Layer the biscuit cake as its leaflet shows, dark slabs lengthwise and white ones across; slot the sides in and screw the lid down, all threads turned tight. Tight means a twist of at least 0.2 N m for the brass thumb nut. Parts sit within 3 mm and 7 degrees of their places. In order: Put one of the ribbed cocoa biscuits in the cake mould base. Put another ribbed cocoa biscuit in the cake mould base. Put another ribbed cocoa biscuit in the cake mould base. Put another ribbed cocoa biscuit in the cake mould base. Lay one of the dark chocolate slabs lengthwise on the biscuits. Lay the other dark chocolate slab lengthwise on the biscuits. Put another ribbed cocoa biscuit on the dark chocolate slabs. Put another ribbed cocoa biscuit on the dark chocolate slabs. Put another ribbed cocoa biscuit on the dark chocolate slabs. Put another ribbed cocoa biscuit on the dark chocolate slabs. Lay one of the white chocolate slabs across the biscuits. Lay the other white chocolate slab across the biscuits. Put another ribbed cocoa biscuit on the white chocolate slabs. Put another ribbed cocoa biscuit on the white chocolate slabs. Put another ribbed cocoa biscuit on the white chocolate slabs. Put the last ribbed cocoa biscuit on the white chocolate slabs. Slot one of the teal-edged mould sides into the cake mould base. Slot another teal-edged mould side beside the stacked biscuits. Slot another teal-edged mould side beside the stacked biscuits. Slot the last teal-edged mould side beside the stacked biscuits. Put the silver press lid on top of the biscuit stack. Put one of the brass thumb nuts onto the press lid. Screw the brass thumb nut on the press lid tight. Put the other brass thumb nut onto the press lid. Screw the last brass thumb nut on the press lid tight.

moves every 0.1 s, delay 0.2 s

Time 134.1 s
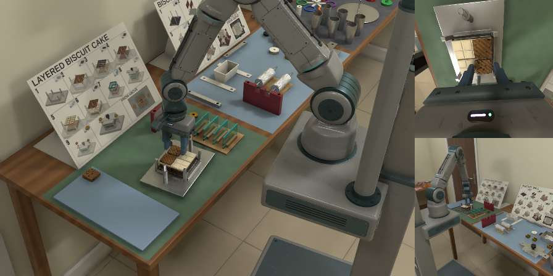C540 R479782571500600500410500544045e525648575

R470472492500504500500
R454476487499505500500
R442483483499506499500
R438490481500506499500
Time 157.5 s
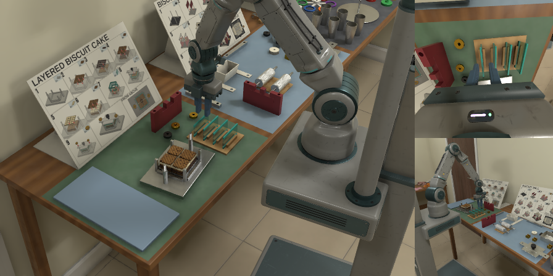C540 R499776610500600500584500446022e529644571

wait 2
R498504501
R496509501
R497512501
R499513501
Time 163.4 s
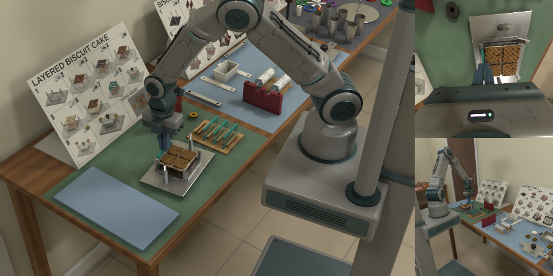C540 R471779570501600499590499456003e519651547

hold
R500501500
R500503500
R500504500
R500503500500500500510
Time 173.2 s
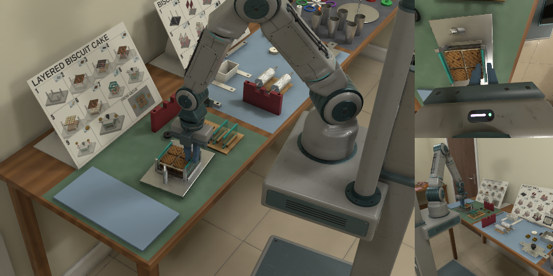C540 R491781559499600500590501456013e528643544

R501492501
R504484505
R508478511
R516476524500501500500
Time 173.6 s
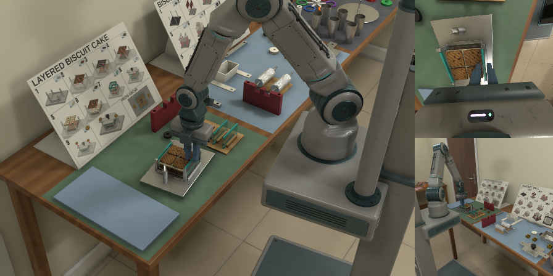C540 R492779560499600500590501456013e529642544

R524478536500502499509
R528485547500503499500
R528492552500503499500
R525500554500504500500
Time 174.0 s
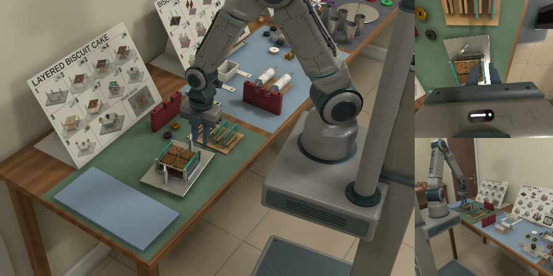C540 R499769571499600500589501454022e539636548

R522506552500505500500
R518511545500505499500
R514513535501504499500
R509513522
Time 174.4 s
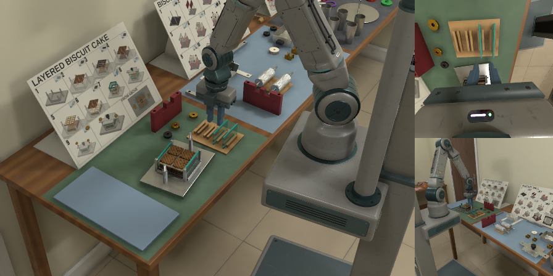C540 R509770592499600500586500449022e542635560

R506512511500501500500
R502508504
R500505501
hold
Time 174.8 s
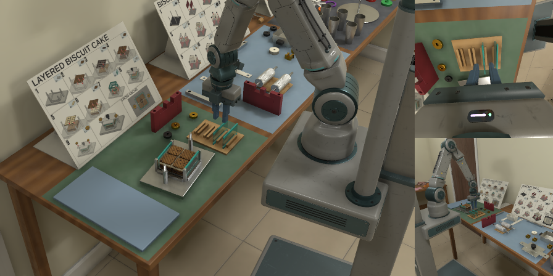C540 R513775600500600500584500446022e538638568

R500502499
hold
hold
hold
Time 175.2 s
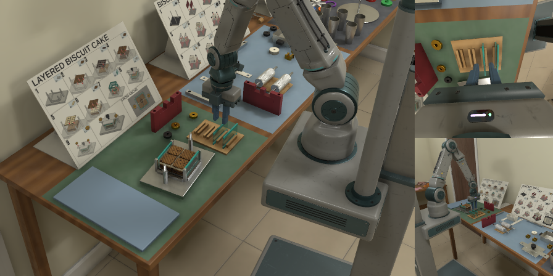C540 R513776600500600500584500446022e537639569

R501504500
R501510501
R501514501
R500514501500501500500
R500510500
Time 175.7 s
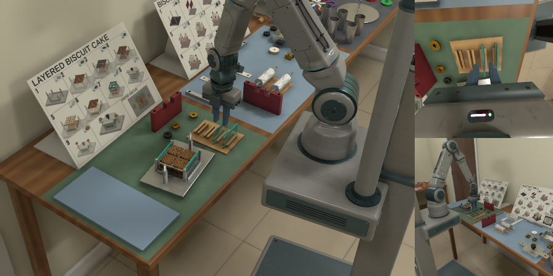C540 R513778600500600500584500446022e536640570

R500506500
hold
hold
R500500500
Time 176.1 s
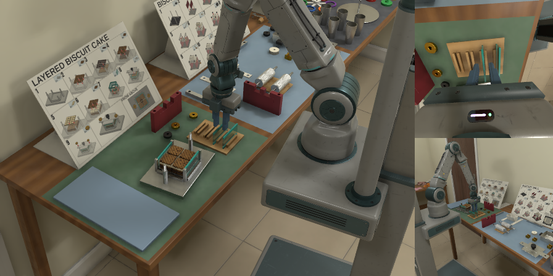C540 R513783600500600500584500446022e533642573

R500500500500500500478
hold
hold
hold
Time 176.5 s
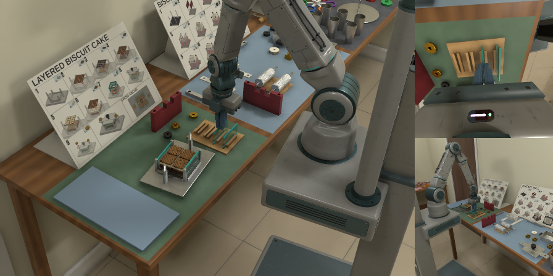C540 R513783600500600500584500446003e533642574

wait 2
R500497500
R500492500
R500482500
R500473499500499500500
R499466498500496500500
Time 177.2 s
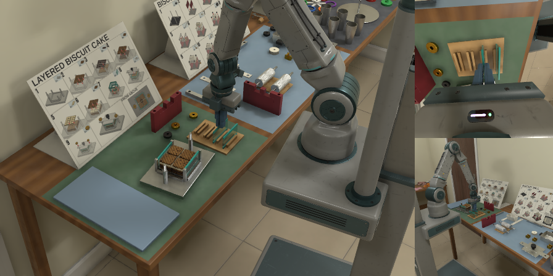C540 R513781600500600500584500445003e533642573

R496463495500490500500
R490469490500481500500
R485478485499473500500
R482484482498468500500
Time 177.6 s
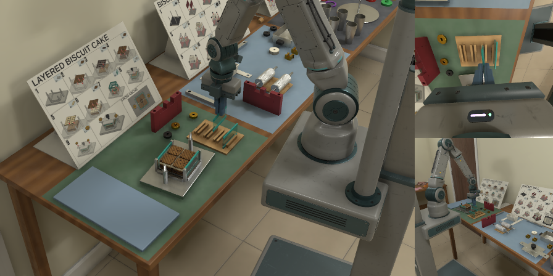C540 R512767599500600500589500454003e543635565

R481485480498467500500
R481487479498466500500
R480489479498466500500
R479492481498466500500
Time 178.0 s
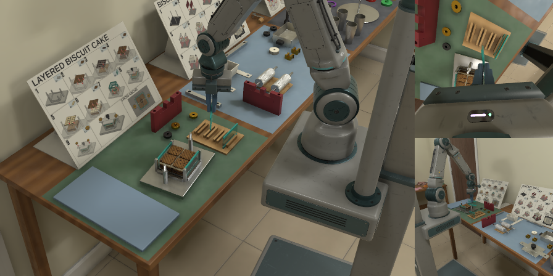C540 R505760591500600498600500498003e548632562

R480494481498466500500
R480497481498465499500
R480501481499466499500
R481506483499467499500
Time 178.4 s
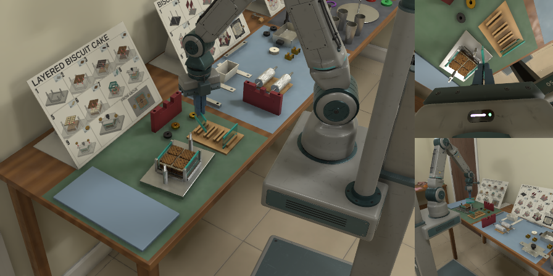C540 R496756583502600496589500546003e548632561

R483510485499469499500
R485514488499474500500
R488516491499479500500
R493515495499487500500
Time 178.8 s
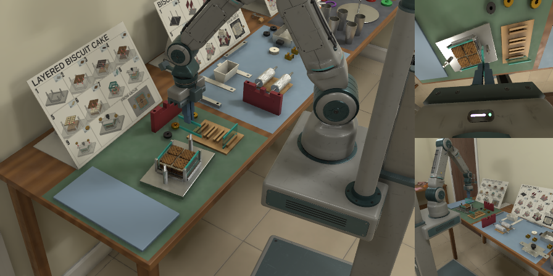C540 R488759577506600496559499581003e542635561

R497513498500493500500
R499508500500497500500
R500505499
R500502500
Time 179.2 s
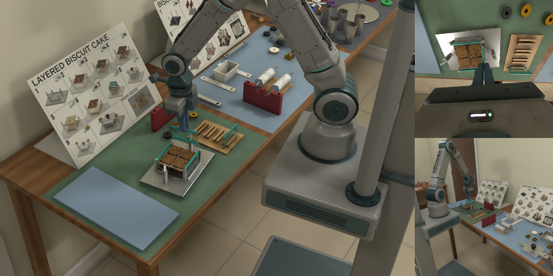C540 R486765575507600497544500590003e536638562

R500502500
hold
hold
hold
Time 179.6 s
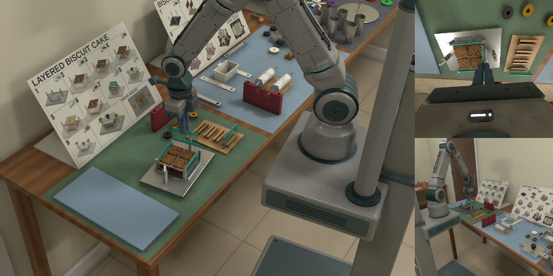C540 R486767575507600497544500590003e535639562

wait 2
R500503500
R500506500500501500500
R501506500
R500504501
hold
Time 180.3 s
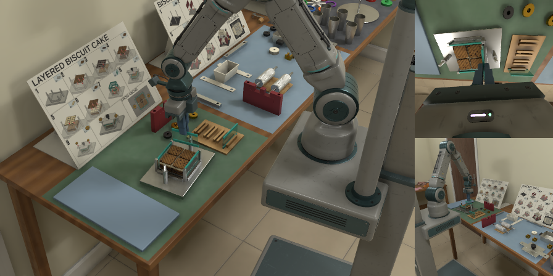C540 R486768575507600497544500590003e534640563

R498501501500500501500
R500502500501500503500
R502504499502500506500
R503507499502500506500
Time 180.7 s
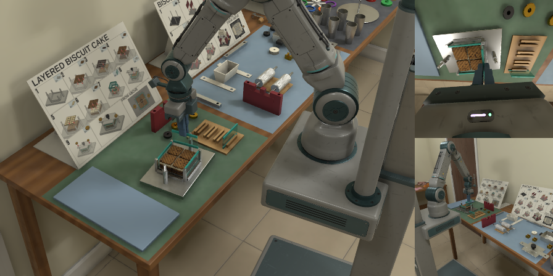C540 R485769575507600497544500590003e533640563

R502510499502500503500
R501515500501500501500
R500518500
R500516500
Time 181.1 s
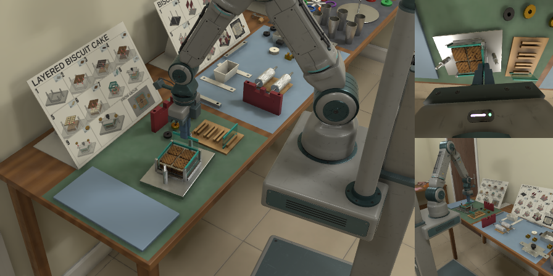C540 R486772575500600499544501590003e533640562

R500512500
R500507500
R501505500
hold
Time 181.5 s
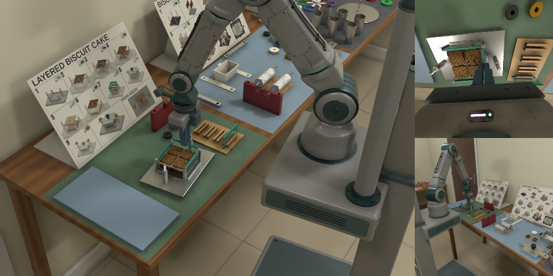C540 R486778575500600499544501590003e529643563

hold
hold
R500502500
R500503500
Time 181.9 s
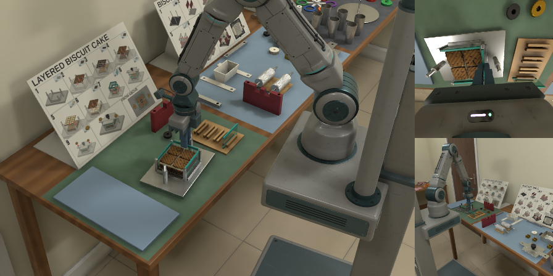C540 R486779575500600500544501590003e528644563

R500504500
R500503500500500500510
hold
hold
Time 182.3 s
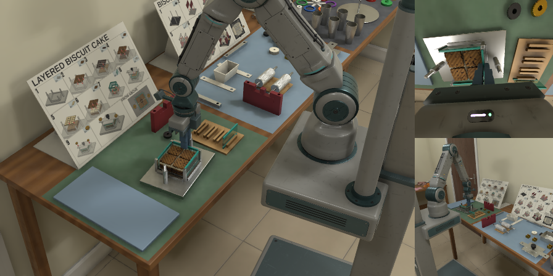C540 R486781574500600499544501590005e527644564

hold
R500499500
R500496500
R501492500500499500500
R502485498500496500500
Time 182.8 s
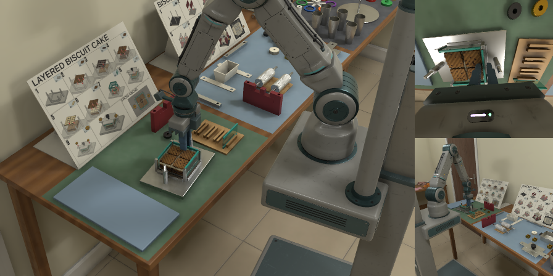C540 R486781574500600499544501590013e527645564

R505479497500491500500
R511480498500482500500
R518484502500473500500
R523489508500468500500
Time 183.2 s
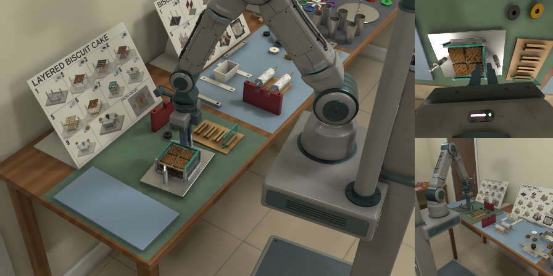C540 R487775574500600500539501592013e531641563

R527491514500466500509
R530494519500465500500
R532497523500465500500
R532500526501465500500
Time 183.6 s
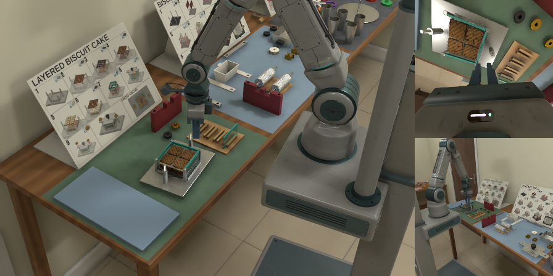C540 R496770576500600500497500600020e541636567

R532501527501465500500
R531503525500466500500
R528506523500468500500
R523509519500473499500
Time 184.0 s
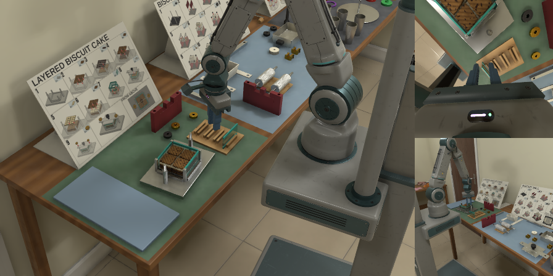C540 R509769586500600500449500586022e550633575

R517510514501478499500
R511511509500486500500
R506511504500492500500
R502508502
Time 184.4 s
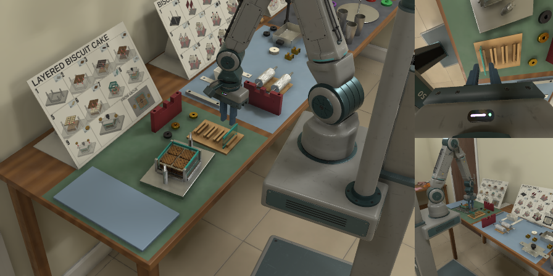C540 R519773594500600500420500560022e554634582

R500505500
R499503500
R500502500
hold
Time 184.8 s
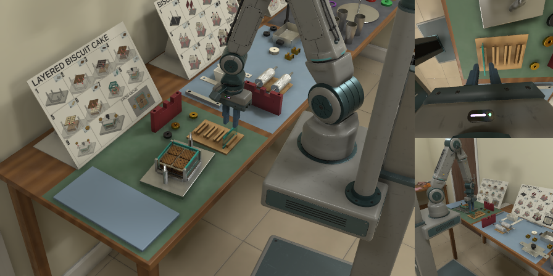C540 R521776595500600500416500554022e552636585

hold
hold
R500505500
R500509500
R500512499
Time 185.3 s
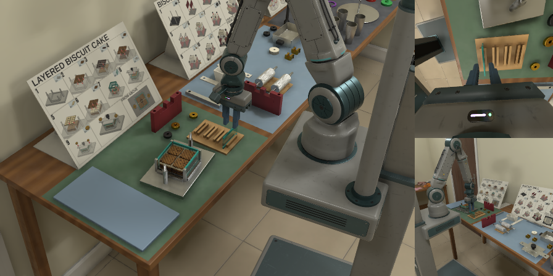C540 R521777595500600500416500554022e551636585

R500512499
R501510500
R500506500
R500503500
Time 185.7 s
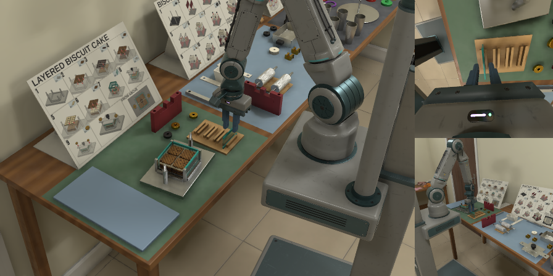C540 R521781595500600500416500554022e547639586

hold
hold
R500499500500500500478
hold
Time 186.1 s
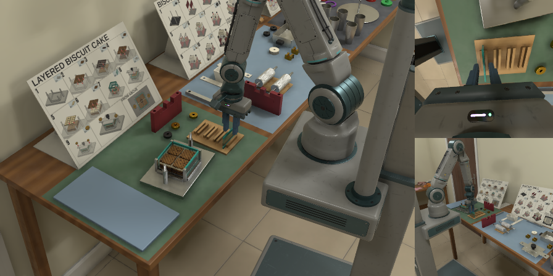C540 R521783595500600500416500554022e545640587

R500500500
hold
hold
hold
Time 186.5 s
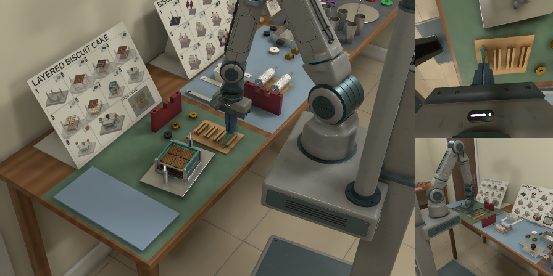C540 R521783595500600500416500554003e545640587

R500497500
R499492500
R498483498500501500500
R496475495500504500500
R490468487501510500500
R482466478501518500500
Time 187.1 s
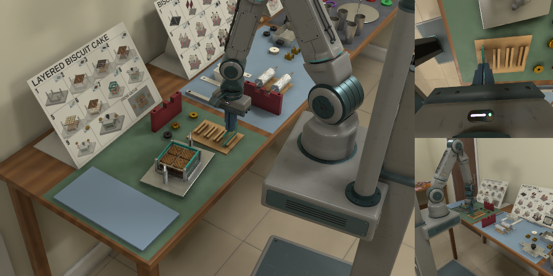C540 R520779595500600500416500554003e548638586

R474468469501525499500
R469471466500529499500
R466477465500531498500
R465483466500533498500
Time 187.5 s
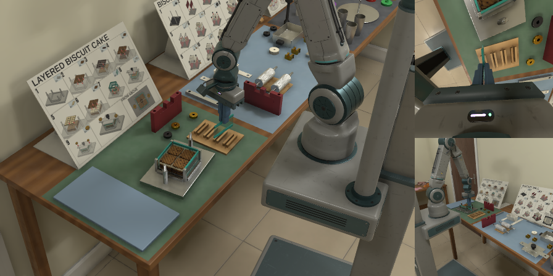C540 R513766587501600502431499572003e555631574

R465490467500533498500
R465494469500533499500
R465498470500533499500
R465502471500533498500
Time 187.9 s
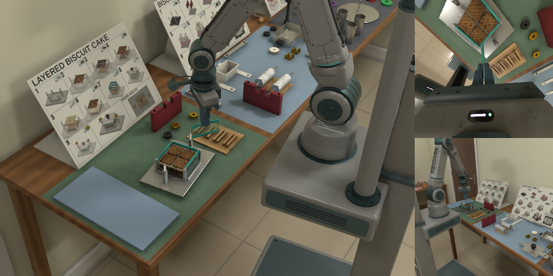C540 R499758573504600501470500596003e551631565

R467507473500532498500
R470510476500529499500
R476511481500523500500
R482511486499518500500
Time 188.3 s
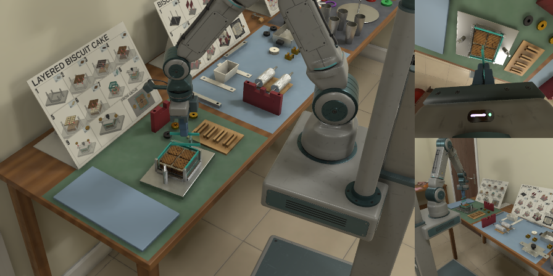C540 R486758562507600499511500599003e540635561

R489511492499512500500
R494510496500506500500
R498508498500502500500
hold
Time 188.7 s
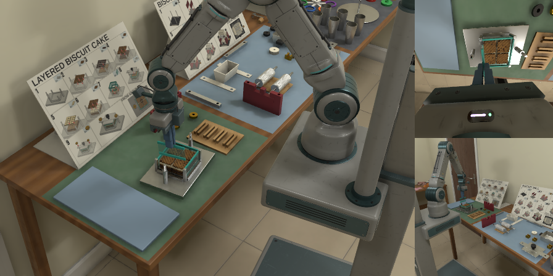C540 R476764555507600497543500590003e532640558

R500502500
R501502501
hold
hold
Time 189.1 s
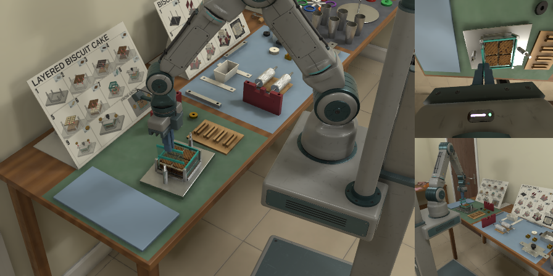C540 R476766554507600497545500590003e530641558

hold
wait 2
R499503500499500500500
R498507500
R499507500499500501500
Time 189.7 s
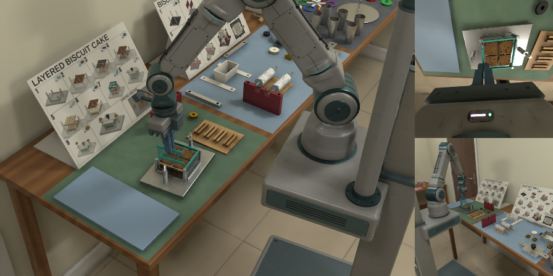C540 R476766554507600496544500590003e530642558

R499504500
hold
R499501501
R500503500501500503500
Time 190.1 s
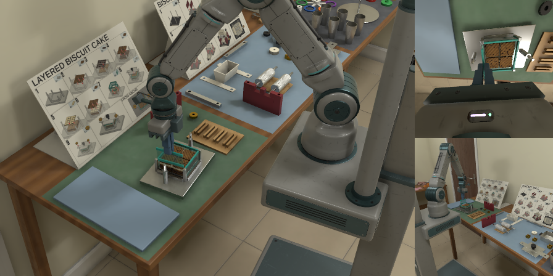C540 R476769554506600495544502590003e529643558

R502505499503500505500
R502507499503500505500
R501510499502500503500
R501515500
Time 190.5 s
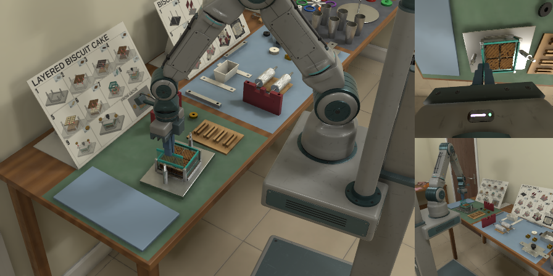C540 R476770554502600498544501590003e529642557

R501518500500500501500
R500516500
R500511500
R500507500
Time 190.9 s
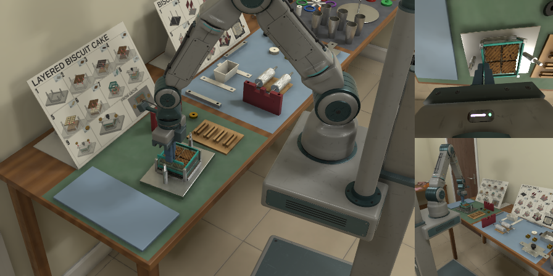C540 R476777554500600499544501590003e526644556

R501505500
hold
R500501500
hold
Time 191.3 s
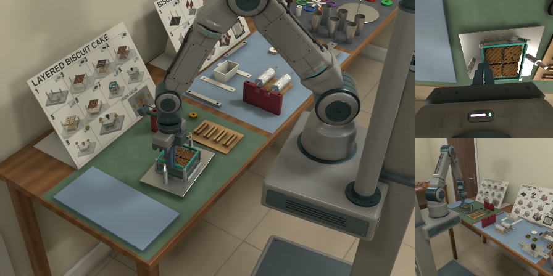C540 R476779554499600499544501590003e524646556

hold
R500502500
R500503500
R500504500
R500503500500500500510
